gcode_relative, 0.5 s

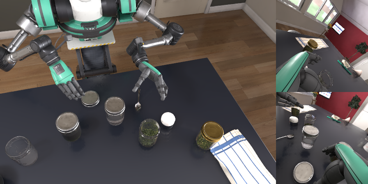R 464 -115 131, -1 30 -95, 97 23 6, 96, tips 15 -12 123, 21 106 124, 4 106 125, -13 107 122, -28 104 102. L 624 162 201, 85 -45 -28, -45 -89 8, 96, tips 15 12 123, 21 -106 124, 4 -106 125, -13 -107 122, -28 -104 102. Camera 1085 -60 887, -56 21 -80, 28 96 6

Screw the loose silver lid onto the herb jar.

T1 G91 G1 X-3.2 Y27.7 Z-43.4 A-15.1 B-0.8 C4.6 S96.0
T2 G91 G1 X41.3 Y-3.7 Z-59.5 A3.7 B-0.7 C4.4 S96.0
